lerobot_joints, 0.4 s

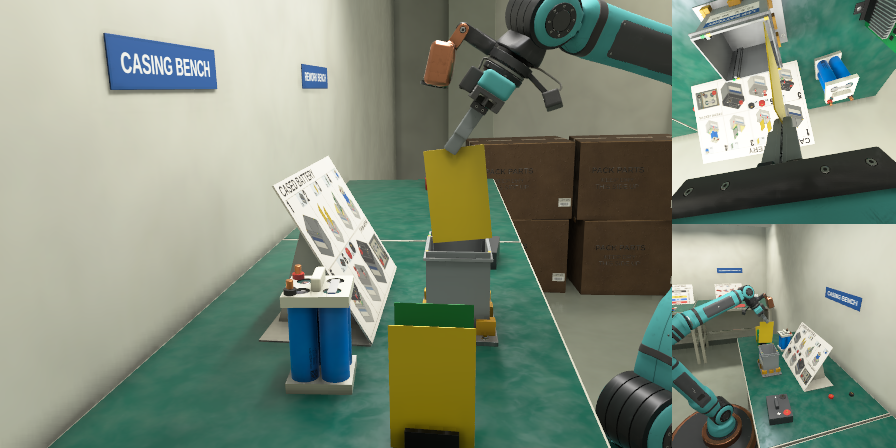R joints -35 -30 106 -18 74 32, 406 161 317, 56 3 -83, -6 100 -1, 0. Camera 350 1092 403, 25 -94 -22, -97 -25 -4
{"j1.pos": -35.1, "j2.pos": -29.6, "j3.pos": 106.0, "j4.pos": -18.1, "j5.pos": 74.4, "j6.pos": 31.9, "grip.pos": 0}

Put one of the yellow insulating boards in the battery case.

{"j1.pos": -34.6, "j2.pos": -29.9, "j3.pos": 107.2, "j4.pos": -17.3, "j5.pos": 73.4, "j6.pos": 31.9, "grip.pos": 0}
